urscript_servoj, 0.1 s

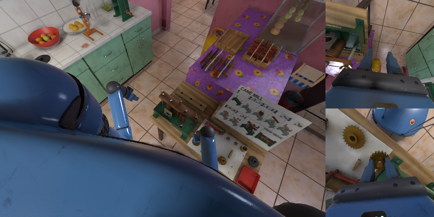R joints -19 -11 101 0 -90 -11, 350 -123 865, 0 0 -100, -50 86 0, 31. L joints 40 -3 116 21 -97 -49, 421 395 1014, 41 -11 -90, 26 97 0, 41. Torso joints 825. Base. Camera 88 26 1731, 41 19 -89, 41 -91 0
servoj([-0.3339, -0.1883, 1.7577, -0.0031, -1.5699, -0.1943]) # right
rq_move(171) # right
servoj([0.6898, -0.0577, 2.0329, 0.3611, -1.7003, -0.8518]) # left
rq_move(144) # left
set_torso([0.825])
set_base([0.000, 0.000, 0.0000])

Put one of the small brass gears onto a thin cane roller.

servoj([-0.4096, -0.1674, 1.8813, -0.0015, -1.7172, -0.1189]) # right
rq_move(207) # right
servoj([0.6899, -0.0572, 2.0314, 0.3610, -1.6996, -0.8521]) # left
set_base([0.000, 0.000, 0.0002])
